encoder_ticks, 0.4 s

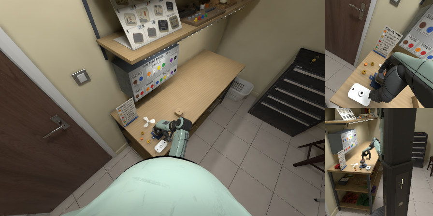R joints 12 2 108 37 -97 -52, 490 53 150, -11 10 -99, 61 79 1, 44, tips 20 13 149, 20 99 150, 8 53 89, -13 48 79. Torso joints 783. Base. Head 5 52. Camera 105 6 956, 61 5 -79, 9 -100 0
2182,2066,3281,2470,950,1453,44,20,13,149,20,99,150,8,53,89,-13,48,79,783,0,0,2048,2104,2640

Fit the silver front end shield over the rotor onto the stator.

2205,2010,3203,2471,1044,1352,44,20,14,148,20,100,150,8,53,90,-13,49,79,783,0,0,2048,2106,2640
